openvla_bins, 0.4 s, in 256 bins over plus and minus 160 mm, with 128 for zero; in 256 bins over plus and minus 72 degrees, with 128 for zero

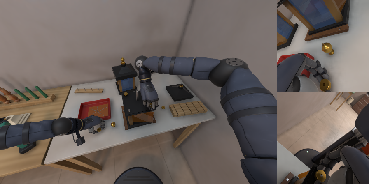R 67 71 512, -1 71 70, 35 66 -66, 17, tips 15 31 123, 23 64 124, 6 63 123, -10 40 64, -21 39 58. L -243 233 580, 0 71 71, -63 55 -55, 20, tips 15 -29 124, 24 -63 126, 6 -64 126, -10 -41 61, -22 -40 55. Base. Head 0 45. Camera 589, 0 -71 -71

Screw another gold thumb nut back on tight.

128 129 128 128 166 166 1 128 131 126 128 126 127 128 126 128 128 128 125 128 129 126 128 128 128 128 128 128 12 128 128 128 128 128 128 128 128 128 128 128 128 128 128 128 128 128 128 128 128
